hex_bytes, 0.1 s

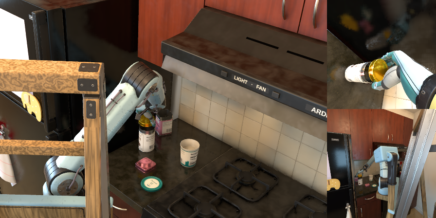R -25 1046 1690, 23 92 32, -70 -7 71, 78, tips 15 2 125, 21 96 126, 4 95 125, -12 91 122, -28 92 108. Camera 2127, 3 50 86, 100 -5 0

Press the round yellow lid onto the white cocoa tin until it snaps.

8287E58528157E981456A800800800800800800800800800800800800800800800
